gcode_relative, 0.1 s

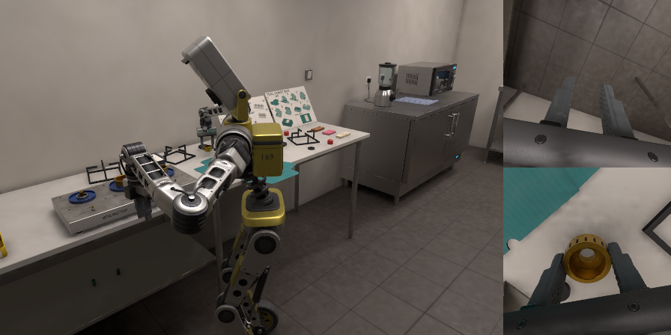R 258 -702 51, 0 0 -100, 96 28 0, 49. L 331 301 163, 0 0 -100, -77 63 0, 30. Base. Camera -21 1254 702, 1 -93 -37, -100 0 -3

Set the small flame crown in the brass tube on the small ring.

T1 G91 G1 X14.0 Y15.7 Z9.9 A0.0 B0.0 C0.0 S38.8
